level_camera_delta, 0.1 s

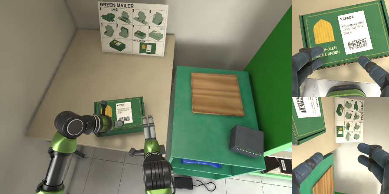R -15 662 247, -13 24 96, -4 -97 24, 59, tips 0 -39 145, 12 37 146, -12 38 146. L -181 700 282, 1 89 46, 99 7 -15, 60, tips 0 40 146, 12 -37 146, -12 -38 147. Base. Camera 859, -3 87 49, 100 4 0

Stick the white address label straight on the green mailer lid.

R500500500500500500501t500500500i500501500m500500500 L450470467510504495499t500499500i500499500m500499500 B500500500
